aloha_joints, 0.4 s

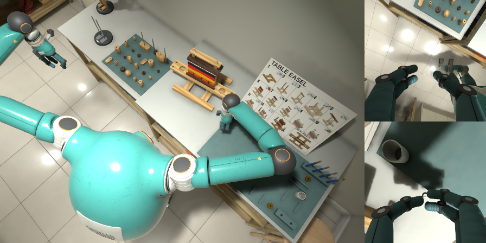R joints 94 94 -81 123 -88 73 34, 410 -328 53, 0 -1 -100, -96 -29 0, 2, tips 0 -11 129, 12 11 131, -12 6 129. L joints 81 121 -37 110 -59 104 -67, 341 441 302, 0 0 -100, 0 -100 0, 30, tips 0 25 146, 12 -23 147, -12 -23 147. Torso joints 416. Base. Camera -25 -278 1102, 33 13 -93, 32 -95 -2
[1.422, 2.107, -0.642, 1.924, -1.030, 1.816, -1.162, 0.24, 0.000, 0.025, 0.146, 0.012, -0.023, 0.147, -0.012, -0.023, 0.147, 1.640, 1.646, -1.416, 2.151, -1.535, 1.275, 0.596, 0.02, 0.000, -0.011, 0.129, 0.012, 0.011, 0.131, -0.012, 0.006, 0.129, 0.416, 0.000, 0.000, 0.000]

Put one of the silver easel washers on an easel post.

[1.422, 2.107, -0.642, 1.923, -1.029, 1.817, -1.163, 0.24, 0.000, 0.025, 0.146, 0.012, -0.023, 0.147, -0.012, -0.023, 0.147, 1.844, 1.599, -1.336, 2.125, -1.382, 1.467, 0.647, 0.00, 0.000, -0.009, 0.128, 0.012, 0.006, 0.129, -0.012, 0.006, 0.129, 0.416, 0.000, 0.000, 0.000]
